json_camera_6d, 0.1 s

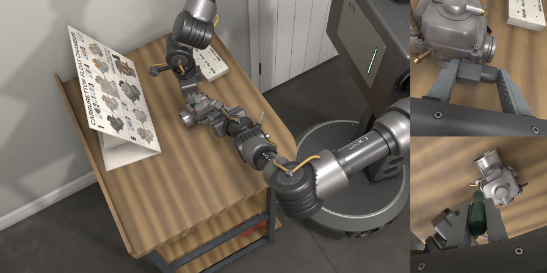R -43 -121 1254, 12 49 86, -23 -83 51, 18. L 43 -75 1374, -33 -31 89, 86 -48 15, 50. Base. Camera 1989, -12 -49 -86
{"right": {"position": [-0.043, -0.121, 1.254], "rotation": [-0.965, 0.260, -0.019, -0.233, -0.830, 0.507], "gripper": 0.018}, "left": {"position": [0.043, -0.075, 1.374], "rotation": [-0.384, -0.817, -0.431, 0.861, -0.485, 0.152], "gripper": 0.050}, "base": [0.000, 0.000, 0.000]}

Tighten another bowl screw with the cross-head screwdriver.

{"right": {"position": [-0.042, -0.121, 1.256], "rotation": [-0.961, 0.275, -0.021, -0.248, -0.828, 0.503], "gripper": 0.008}, "left": {"position": [0.042, -0.074, 1.373], "rotation": [-0.375, -0.822, -0.429, 0.868, -0.474, 0.149], "gripper": 0.041}, "base": [0.000, 0.000, 0.000]}
